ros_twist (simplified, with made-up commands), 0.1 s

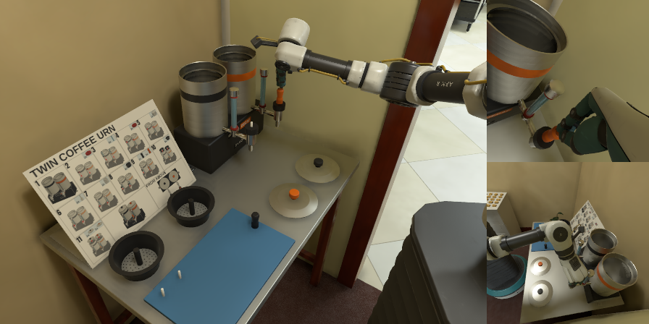R 369 -738 275, 0 0 -100, 6 -100 0, 0, tips 14 40 124, 23 46 124, 6 48 124, -10 42 59, -22 41 54. Base. Camera 419 346 833, 5 -77 -64, -100 -7 1

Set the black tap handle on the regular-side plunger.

twist: {linear: {x: 0.005, y: 0.008, z: 0.016}, angular: {x: 0.00, y: 0.00, z: 0.00}}
gripper: {position: 0.000}
thumb: {thumb_x: 0.000, thumb_y: 0.000, thumb_z: 0.000}
index: {index_x: 0.001, index_y: 0.010, index_z: 0.005}
middle: {middle_x: 0.000, middle_y: 0.000, middle_z: 0.000}
ring: {ring_x: 0.000, ring_y: 0.000, ring_z: 0.000}
little: {little_x: 0.000, little_y: 0.000, little_z: 0.000}
cmd_vel: {linear: {x: 0.000, y: 0.000}, angular: {z: 0.00}}
